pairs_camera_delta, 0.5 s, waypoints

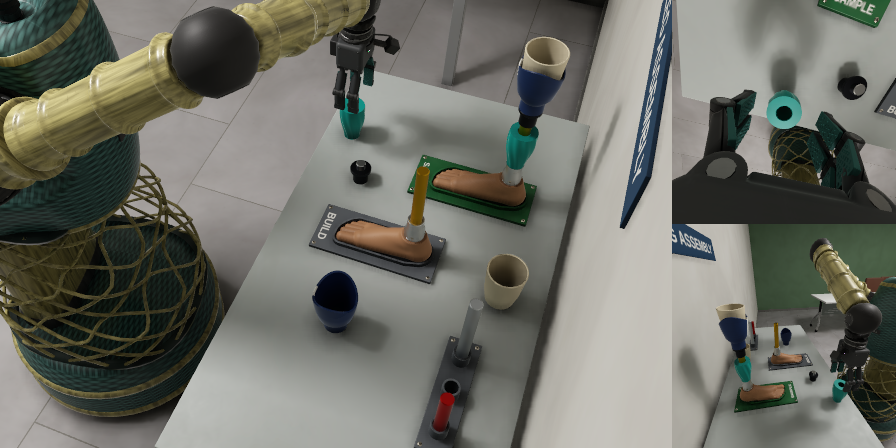R 38 -277 1542, 0 60 80, -37 74 -56, 78. Base. Camera 1192, 0 -60 -80

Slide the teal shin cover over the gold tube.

position x=-2 y=+25 z=+32 rotation rx=+0.1 ry=+0.0 rz=-0.1 | base forward=+0 left=+0 turn_left=+0.0
